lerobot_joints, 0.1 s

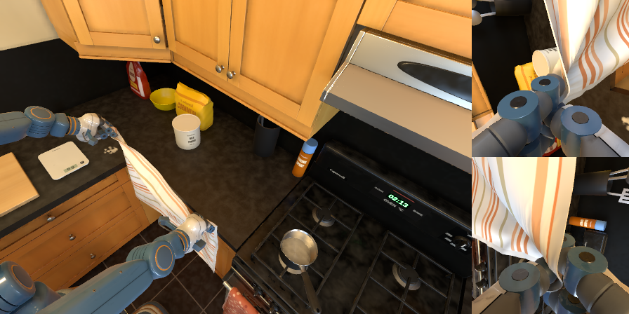R joints -93 22 -78 128 138 -2 -130, 485 -61 1242, 76 15 -63, 63 5 78, 0, tips 0 1 113, 23 -1 115, -23 -1 115. L joints -91 -3 -125 104 38 28 -79, 488 457 1268, 80 -4 -60, -59 10 -80, 0, tips 0 -2 112, 23 4 113, -23 -1 116. Torso joints 270. Camera 296 -293 1870, 53 41 -74, 67 -74 8
{"right_j1.pos": -92.8, "right_j2.pos": 22.0, "right_j3.pos": -78.0, "right_j4.pos": 127.8, "right_j5.pos": 138.2, "right_j6.pos": -2.2, "right_j7.pos": -130.2, "right_grip.pos": 0, "right_thumb_x.pos": 0.0, "right_thumb_y.pos": 1.3, "right_thumb_z.pos": 112.6, "right_index_x.pos": 22.6, "right_index_y.pos": -0.6, "right_index_z.pos": 114.6, "right_middle_x.pos": -23.1, "right_middle_y.pos": -0.9, "right_middle_z.pos": 114.5, "left_j1.pos": -90.6, "left_j2.pos": -3.0, "left_j3.pos": -124.7, "left_j4.pos": 103.9, "left_j5.pos": 38.4, "left_j6.pos": 27.8, "left_j7.pos": -79.1, "left_grip.pos": 0, "left_thumb_x.pos": 0.0, "left_thumb_y.pos": -2.1, "left_thumb_z.pos": 112.0, "left_index_x.pos": 23.5, "left_index_y.pos": 3.8, "left_index_z.pos": 112.6, "left_middle_x.pos": -22.8, "left_middle_y.pos": -1.2, "left_middle_z.pos": 115.8, "t1.pos": 270.1}

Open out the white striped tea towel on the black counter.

{"right_j1.pos": -95.5, "right_j2.pos": 23.7, "right_j3.pos": -82.2, "right_j4.pos": 128.3, "right_j5.pos": 136.7, "right_j6.pos": -1.7, "right_j7.pos": -130.3, "right_grip.pos": 0, "right_thumb_x.pos": 0.0, "right_thumb_y.pos": 14.4, "right_thumb_z.pos": 100.8, "right_index_x.pos": 15.0, "right_index_y.pos": -10.3, "right_index_z.pos": 107.8, "right_middle_x.pos": -14.9, "right_middle_y.pos": -10.9, "right_middle_z.pos": 107.4, "left_j1.pos": -90.8, "left_j2.pos": -5.8, "left_j3.pos": -124.8, "left_j4.pos": 103.9, "left_j5.pos": 35.2, "left_j6.pos": 27.5, "left_j7.pos": -76.1, "left_grip.pos": 0, "left_thumb_x.pos": 0.0, "left_thumb_y.pos": -13.8, "left_thumb_z.pos": 102.0, "left_index_x.pos": 15.0, "left_index_y.pos": 9.7, "left_index_z.pos": 107.9, "left_middle_x.pos": -15.6, "left_middle_y.pos": 10.6, "left_middle_z.pos": 107.8, "t1.pos": 270.1}
